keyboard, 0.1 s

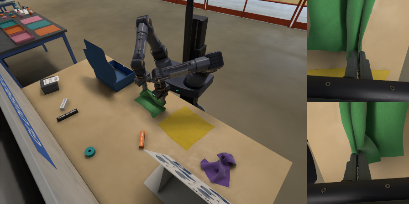R -107 800 959, 12 99 11, -74 16 -65, 2. L 15 799 822, 12 99 10, 75 -15 65, 2. Base. Camera 1675, -4 70 71, 100 6 0

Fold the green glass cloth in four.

R> d4 f1 w4 k1 j1 x2 L> d3 w4 k1 j1
